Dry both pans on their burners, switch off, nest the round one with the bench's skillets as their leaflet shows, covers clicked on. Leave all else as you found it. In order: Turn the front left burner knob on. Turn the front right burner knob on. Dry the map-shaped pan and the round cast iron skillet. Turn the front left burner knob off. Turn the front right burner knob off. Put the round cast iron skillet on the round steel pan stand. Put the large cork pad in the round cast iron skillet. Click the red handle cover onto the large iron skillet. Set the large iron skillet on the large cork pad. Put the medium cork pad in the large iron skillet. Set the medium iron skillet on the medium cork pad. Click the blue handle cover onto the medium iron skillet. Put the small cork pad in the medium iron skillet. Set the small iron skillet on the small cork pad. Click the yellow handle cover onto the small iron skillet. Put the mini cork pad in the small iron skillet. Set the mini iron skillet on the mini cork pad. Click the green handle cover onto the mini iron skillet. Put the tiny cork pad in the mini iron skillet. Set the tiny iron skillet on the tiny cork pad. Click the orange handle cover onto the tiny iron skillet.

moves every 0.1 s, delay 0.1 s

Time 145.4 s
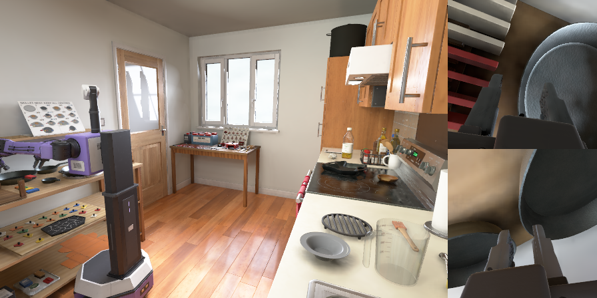C511 R133626712445584502451469419025e241569741 L104625652451581532532483593046e194562582

hold
hold
R498507498500500499500 L501507502500500498479
R497513496499499498500 L501514503499501497500
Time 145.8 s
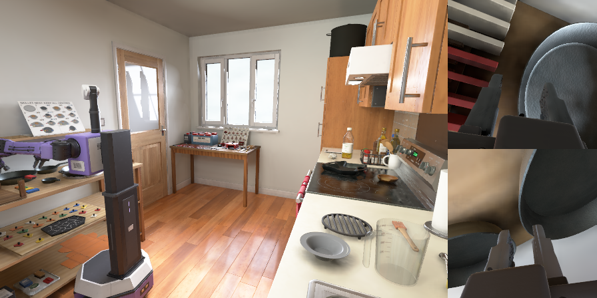C511 R133626712445584502451469419025e241569741 L104626652451581532532483593046e194562582

R497519494499499497500 L502519503499501496500
R496520494498499497500 L501521503498501496500
R496521493498499497500 L502521504498501495500
R497520493 L502521504
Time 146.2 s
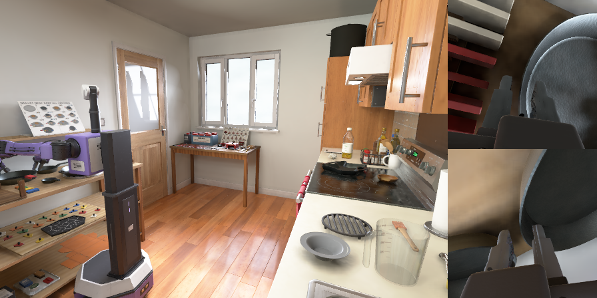C511 R132632711448585500450469419025e239571737 L105631653455583531532483593025e194564585

R498515495499499498500 L502515502499500497500
hold
L501503500500500499500
hold
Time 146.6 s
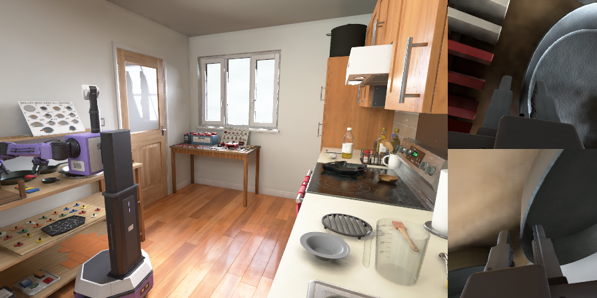C511 R131636709450586498450469419025e238574733 L105636654458585530532483593025e193567588

hold
hold
R500500500500500500475 L500500500500500500475
hold
hold
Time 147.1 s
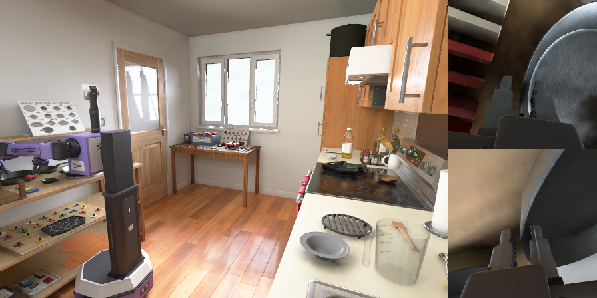C511 R131636708449586498451469419007e238574733 L105636655458585531532482593013e193567588

hold
R501499503 L498499497
R501493503e500500501 L498493497
R502486503 L499486497
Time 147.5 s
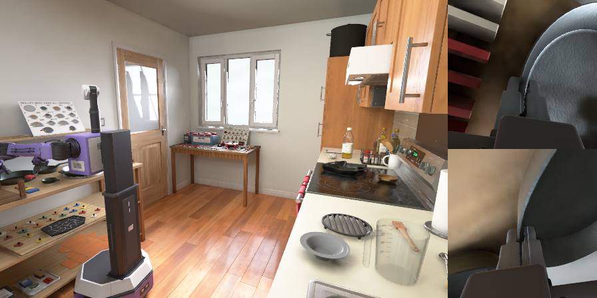C511 R131636708449586497450467420006e238574734 L106636655458585532531480593010e193568588

R506478502 L503478496e501489491
R513471501 L510471495e502485484
R525468500 L522467494
R535469499 L532468493
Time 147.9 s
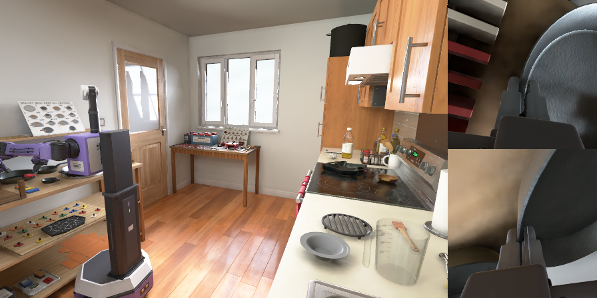C511 R131632708449586497449467421006e240572738 L106632655459586532530480593009e194564584

R540471499 L538470493
R543473498 L540472492
R545473498e521479532 L541472492
R547472497503499500500e522480530 L542471492497504502500
